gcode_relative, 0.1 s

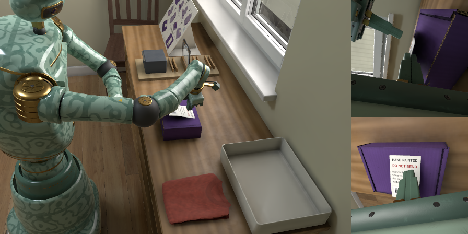R 624 -55 119, 1 28 -96, 12 -95 -27, 0. L 541 -27 92, 99 -6 -13, -13 1 -99, 0. Base. Camera 306 -1047 931, 19 74 -64, 97 -22 4

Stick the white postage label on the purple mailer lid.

T1 G91 G1 X0.6 Y8.2 Z-8.9
T2 G91 G1 X-0.4 Y0.2 Z-1.7
